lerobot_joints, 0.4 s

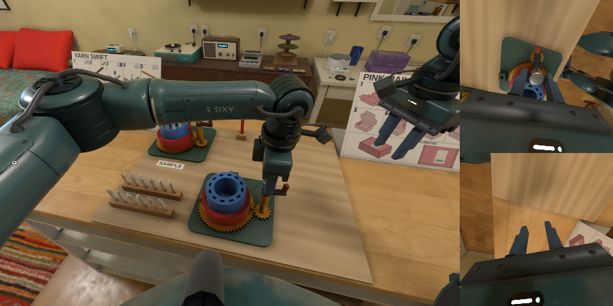R joints 121 76 -106 111 -79 101 -65, 384 -375 243, -1 -1 -100, 98 17 -1, 34. L joints 94 -7 -92 82 -86 89 165, 383 -125 158, 1 1 -100, -97 24 0, 35. Torso joints 397. Base. Head -6 43. Camera 112 -8 511, 73 -7 -68, -10 -100 0
{"right_j1.pos": 120.7, "right_j2.pos": 76.1, "right_j3.pos": -106.4, "right_j4.pos": 111.1, "right_j5.pos": -78.6, "right_j6.pos": 100.7, "right_j7.pos": -65.1, "right_grip.pos": 31, "left_j1.pos": 94.3, "left_j2.pos": -7.0, "left_j3.pos": -92.1, "left_j4.pos": 81.8, "left_j5.pos": -85.7, "left_j6.pos": 88.8, "left_j7.pos": 164.6, "left_grip.pos": 32, "t1.pos": 397.5, "forward.pos": 0.0, "left.pos": 0.0, "turn_left.pos": 0.0, "pan.pos": -5.7, "tilt.pos": 42.9}

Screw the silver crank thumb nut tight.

{"right_j1.pos": 120.7, "right_j2.pos": 76.0, "right_j3.pos": -106.4, "right_j4.pos": 111.1, "right_j5.pos": -78.6, "right_j6.pos": 100.7, "right_j7.pos": -65.0, "right_grip.pos": 31, "left_j1.pos": 93.7, "left_j2.pos": -6.4, "left_j3.pos": -91.4, "left_j4.pos": 82.7, "left_j5.pos": -86.7, "left_j6.pos": 88.6, "left_j7.pos": 127.6, "left_grip.pos": 0, "t1.pos": 397.5, "forward.pos": -0.2, "left.pos": -0.1, "turn_left.pos": 0.0, "pan.pos": -5.5, "tilt.pos": 43.0}
